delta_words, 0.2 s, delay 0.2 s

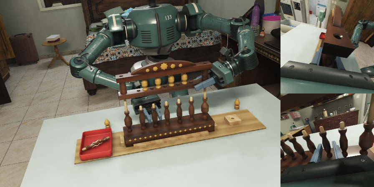R -5 531 832, 29 12 -95, -96 1 -29, 32. L 160 421 856, -94 33 -14, -14 0 99, 33. Base. Camera 623, -5 45 89, 99 11 0

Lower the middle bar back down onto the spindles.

R left 5 up 7 away 23 tipaway 1 ccw 2 L up 2 tipleft 1 close 33 B500500500
